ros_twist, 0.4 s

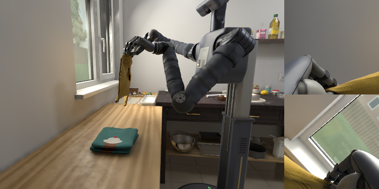R 538 -250 1271, 33 -20 -92, 94 0 34, 0, tips 15 40 125, 21 53 126, 2 48 126, -13 47 122, -28 49 109. L 539 112 1271, 77 28 -57, -54 -19 -82, 0, tips 15 -37 124, 21 -50 126, 5 -49 126, -13 -47 122, -28 -49 109. Base. Camera 491 908 1206, -4 -98 -17, -100 4 0

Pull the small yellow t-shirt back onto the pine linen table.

right_twist: {linear: {x: -0.001, y: 0.002, z: 0.000}, angular: {x: 0.00, y: 0.00, z: 0.00}}
right_gripper: {position: 0.000}
right_thumb: {thumb_x: 0.000, thumb_y: 0.000, thumb_z: 0.000}
right_index: {index_x: 0.000, index_y: 0.000, index_z: 0.000}
right_middle: {middle_x: 0.000, middle_y: 0.000, middle_z: 0.000}
right_ring: {ring_x: 0.000, ring_y: 0.000, ring_z: 0.000}
right_little: {little_x: 0.000, little_y: 0.000, little_z: 0.000}
left_twist: {linear: {x: 0.000, y: 0.000, z: 0.000}, angular: {x: 0.00, y: 0.00, z: 0.00}}
left_gripper: {position: 0.000}
left_thumb: {thumb_x: 0.000, thumb_y: 0.000, thumb_z: 0.000}
left_index: {index_x: 0.000, index_y: 0.000, index_z: 0.000}
left_middle: {middle_x: 0.000, middle_y: 0.000, middle_z: 0.000}
left_ring: {ring_x: 0.000, ring_y: 0.000, ring_z: 0.000}
left_little: {little_x: 0.000, little_y: 0.000, little_z: 0.000}
cmd_vel: {linear: {x: -0.097, y: 0.007}, angular: {z: -0.364}}
